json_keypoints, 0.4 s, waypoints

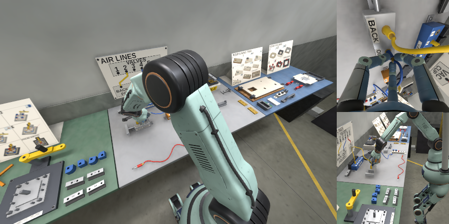R 547 121 933, 40 -26 -88, 74 -48 48, 11, tips 0 -15 146, 12 5 146, -12 6 145. Base. Head -25 48. Camera 45 177 1522, 61 -28 -74, -42 -91 0
{"arm": {"points": [498.7, 151.7, 1038.2, 535.1, 128.2, 925.2, 558.1, 113.1, 940.1], "thumb": [0.0, -15.5, 146.2], "index": [11.7, 4.9, 145.8], "middle": [-11.5, 5.6, 145.4]}, "base": [0.0, 0.0, 0.000], "head": [-0.436, 0.839]}

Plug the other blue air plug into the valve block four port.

{"arm": {"points": [490.6, 156.5, 1053.9, 520.9, 136.9, 936.9, 556.3, 113.7, 959.9], "thumb": [0.0, -21.4, 147.1], "index": [19.7, 11.5, 146.5], "middle": [-18.6, 11.5, 146.8]}, "head": [-0.434, 0.839]}
